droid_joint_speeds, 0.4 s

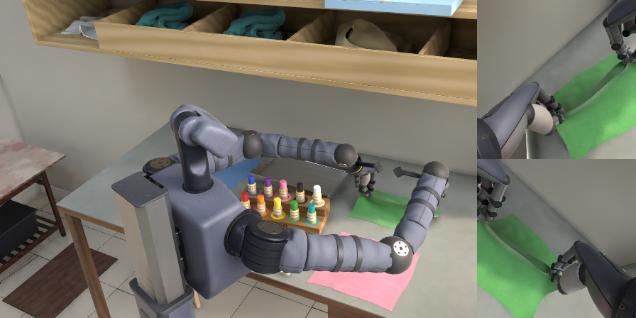R joints 69 35 -51 62 70 -67 -9, 715 -258 58, 0 5 -100, 89 45 2, 0, tips 16 37 122, 22 44 123, 6 43 124, -10 43 56, -22 42 51. L joints 86 -1 -88 65 49 -80 81, 655 -79 59, 3 -5 -100, -98 -18 -2, 0, tips 16 -36 123, 22 -48 125, 4 -51 122, -12 -47 122, -27 -49 110. Torso joints 572. Base. Camera -565 -994 1128, 52 68 -52, 76 -65 -10

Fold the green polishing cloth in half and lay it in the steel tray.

[0.01, 0.00, 0.00, 0.00, 0.00, -0.01, 0.01, 1.00, 0.000, 0.000, 0.000, 0.000, 0.000, 0.000, 0.000, 0.000, 0.000, 0.000, 0.000, 0.000, 0.000, 0.000, 0.000, 0.01, 0.00, 0.01, 0.00, 0.01, -0.01, -0.01, 1.00, 0.000, 0.000, 0.000, 0.000, 0.000, 0.000, 0.000, 0.000, 0.000, 0.000, 0.000, 0.000, 0.000, 0.000, 0.000, 0.000, 0.000, 0.000, 0.000]
